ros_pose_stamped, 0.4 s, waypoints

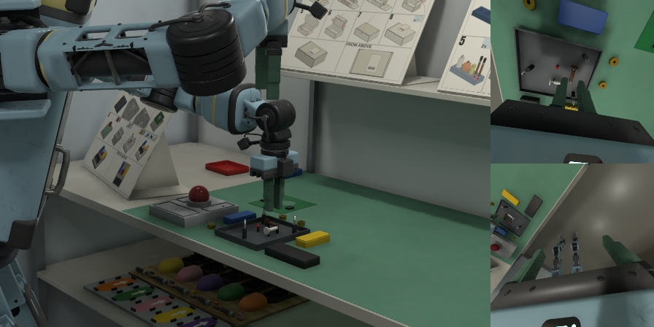R 445 -168 1172, 0 0 -100, 0 -100 0, 110. L 535 215 846, 1 1 -100, 82 57 1, 19. Base. Camera 214 -1504 1362, 14 96 -23, 99 -14 2
right_pose: {position: {x: 0.4452, y: -0.1676, z: 1.1720}, orientation: {x: -1.000, y: 0.000, z: -0.001, w: 0.001}}
right_gripper: {position: 0.1100}
left_pose: {position: {x: 0.5346, y: 0.2147, z: 0.8462}, orientation: {x: 0.464, y: 0.886, z: 0.004, w: 0.002}}
left_gripper: {position: 0.0189}
base: {forward: 0.0000, left: 0.0000, turn_left: 0.000}

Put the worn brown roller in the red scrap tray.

right_pose: {position: {x: 0.4453, y: -0.1677, z: 1.1719}, orientation: {x: -1.000, y: 0.000, z: -0.001, w: 0.001}}
left_pose: {position: {x: 0.5340, y: 0.2144, z: 0.8094}, orientation: {x: 0.464, y: 0.886, z: 0.004, w: 0.001}}
base: {forward: 0.0001, left: -0.0001, turn_left: 0.000}
